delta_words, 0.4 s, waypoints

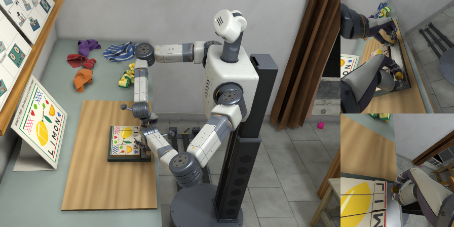R -40 1176 1402, 0 100 0, 37 0 93, 17, tips 15 31 124, 23 63 125, 6 63 125, -10 40 64, -21 39 58. L -26 1177 1233, 0 100 -1, 27 -1 -96, 17, tips 16 -31 124, 24 -63 125, 6 -63 125, -10 -40 64, -21 -39 57. Base. Camera 2029, 4 61 79, 100 -7 0

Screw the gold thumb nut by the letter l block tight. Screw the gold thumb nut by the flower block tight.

R right 1 away 1 cw 40 close 15t503529488i498487496m500486494r500500496l500500496 L away 1 cw 40 close 15t502474490i498513495m499511495r500500496l501499497 B500500500
